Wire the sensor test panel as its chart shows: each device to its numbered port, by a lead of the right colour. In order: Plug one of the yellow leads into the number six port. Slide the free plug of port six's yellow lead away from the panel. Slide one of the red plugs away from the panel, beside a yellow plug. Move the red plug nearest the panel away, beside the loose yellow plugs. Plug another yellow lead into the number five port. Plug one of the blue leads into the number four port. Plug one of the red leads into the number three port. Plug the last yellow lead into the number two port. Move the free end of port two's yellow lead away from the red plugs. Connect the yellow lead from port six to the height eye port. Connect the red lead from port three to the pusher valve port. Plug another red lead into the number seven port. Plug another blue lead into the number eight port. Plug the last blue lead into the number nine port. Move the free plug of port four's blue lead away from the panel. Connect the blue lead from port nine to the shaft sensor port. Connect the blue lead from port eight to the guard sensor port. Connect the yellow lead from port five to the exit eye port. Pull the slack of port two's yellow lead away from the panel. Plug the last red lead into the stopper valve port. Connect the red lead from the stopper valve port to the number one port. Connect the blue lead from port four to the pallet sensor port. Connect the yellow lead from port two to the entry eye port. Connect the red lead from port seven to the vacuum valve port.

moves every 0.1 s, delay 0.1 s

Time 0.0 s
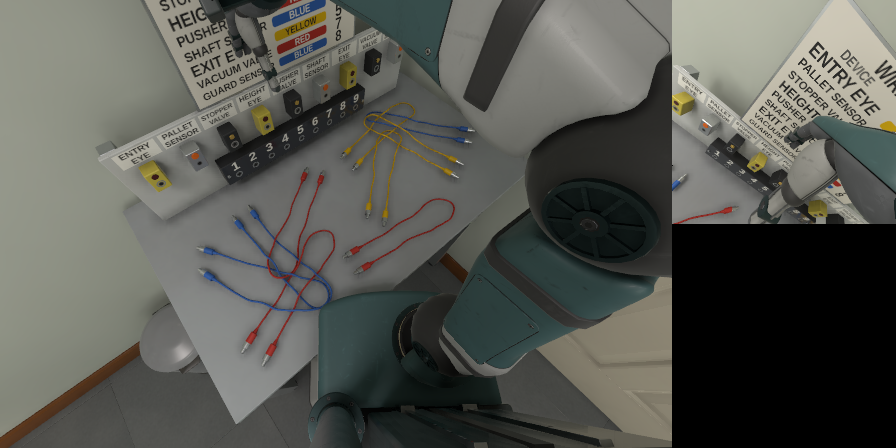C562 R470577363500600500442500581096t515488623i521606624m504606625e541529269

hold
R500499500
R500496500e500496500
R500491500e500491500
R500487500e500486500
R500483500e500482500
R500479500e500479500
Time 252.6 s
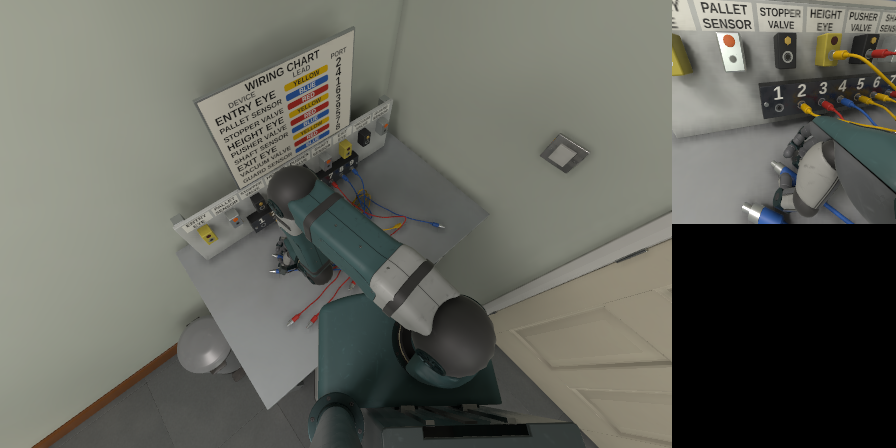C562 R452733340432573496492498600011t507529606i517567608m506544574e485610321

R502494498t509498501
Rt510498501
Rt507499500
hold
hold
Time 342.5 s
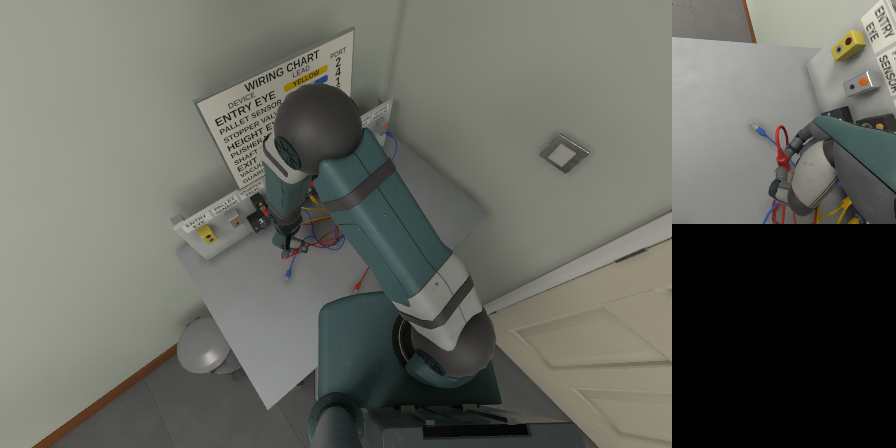C562 R476702331551585488420552528003t517533606i518558608m506545562e498561309

R491503502509468502500
R489504503510468502500
R487507503510468501500
R485510504511468500500
R483512506511468499500
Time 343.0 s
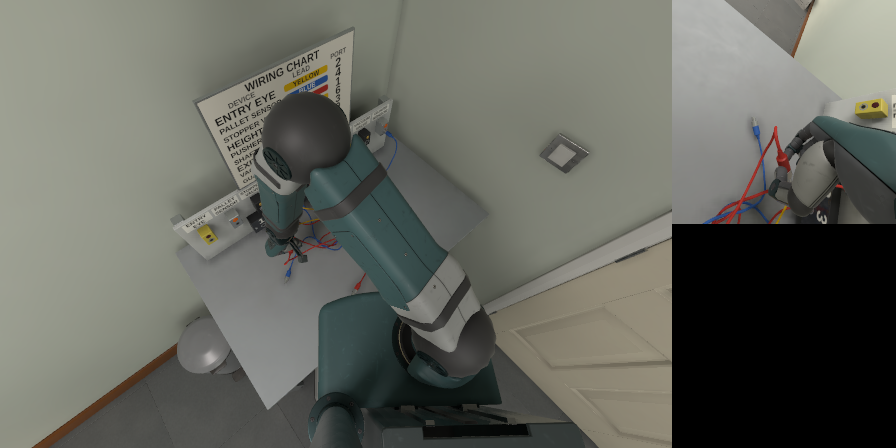C562 R470704335541585532413547485003t517533606i518558608m506545562e494562306

R481514507511469499500
R481516509511471499500
R481517511511473498500
R481518516509478498500
R482519519507483498500
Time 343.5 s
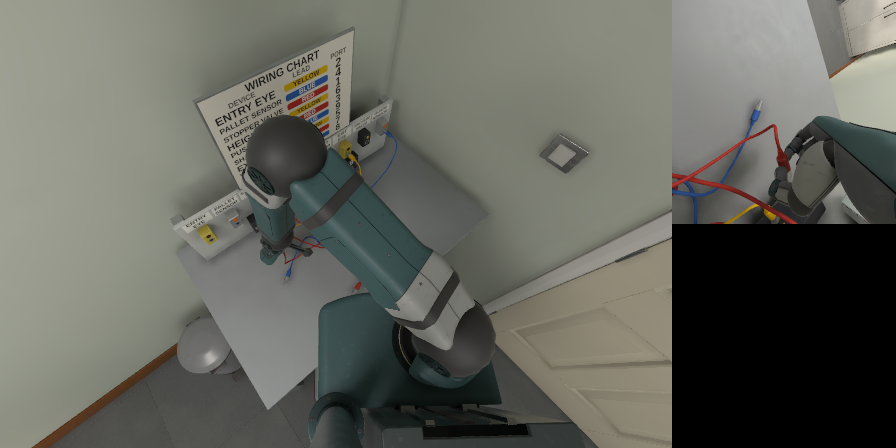C562 R459712341511573567436557449003t517533606i518558608m506545562e488571307

R484519523505488498500
R485518524504492498500
R488516522502496499500
R490513519501498499500
R493509515
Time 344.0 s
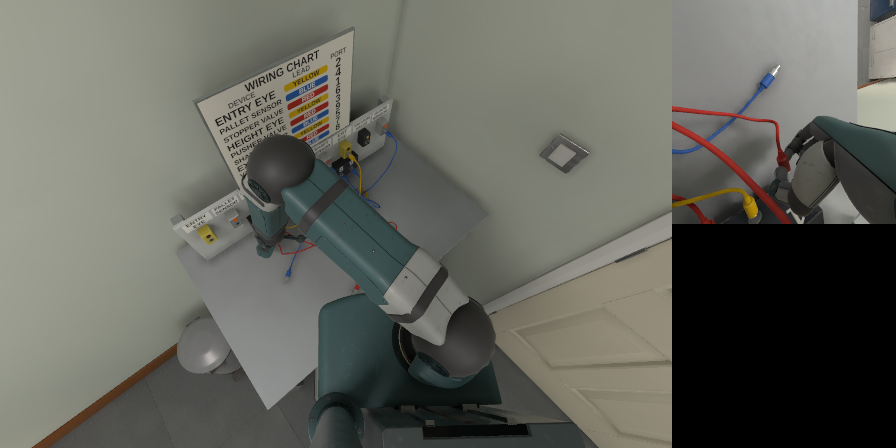C562 R450722353500566575450565443003t517533606i518558608m506545562e484584313

R495506512501501500500t501507496i502493496
Rt501506497i501494497
Rt501504498i501495498
R500500500500500500500
R500500500
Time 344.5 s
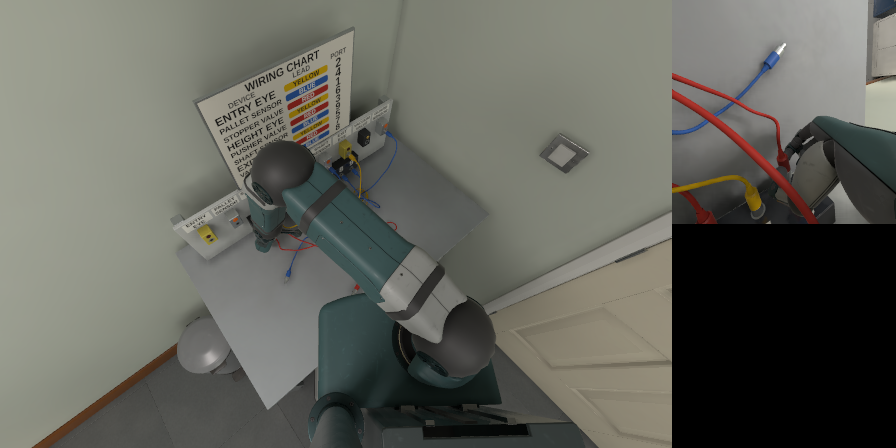C562 R447725358500566575450565443003t517533607i518558608m506545562e484588315

hold
R498500501500501501500
R495500504500503502500
R493500506500504502500
R493499507
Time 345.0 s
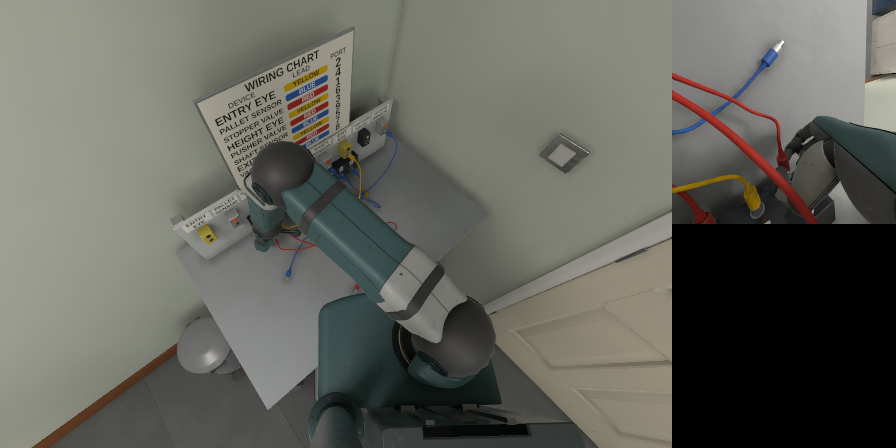C562 R446725359501566575448564444004t517533607i519558608m506545562e484589315

R494499507500501501500
R495500506
R496500504
Rt500505497i501494497
Rt500506497i501493497
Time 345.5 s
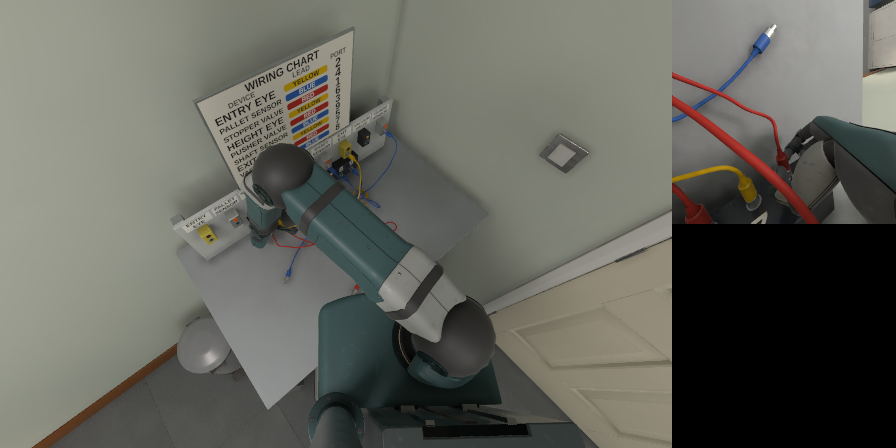C562 R444725362502566575446564445003t518533606i519558608m506545562e484590316

Rt499507496i501492496
Rt499508496i501491496
Rt500509496i502490495
Rt500510495i502489494
R497500504500500500500t501515492i503485491m500499501
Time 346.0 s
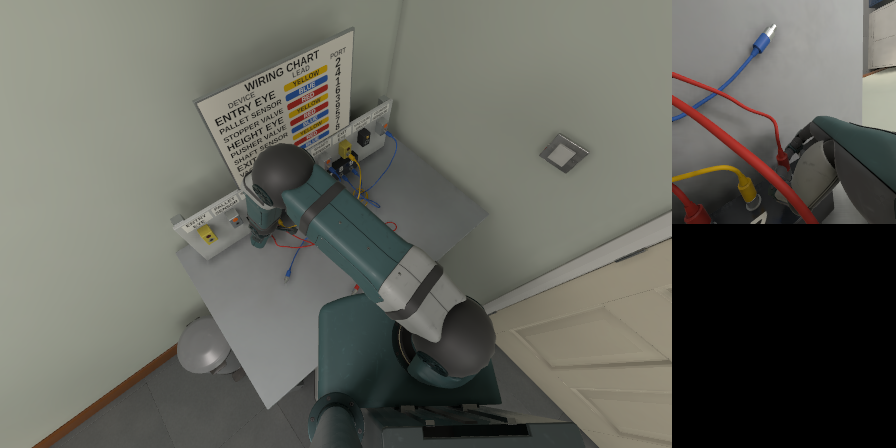C562 R444725362502566575446564445003t518534606i519558608m506545562e484590316

R495500506t501519489i503481488
R493499509i504481487
R492499510t501520488i504480487
R492499510m500501499
R493499508
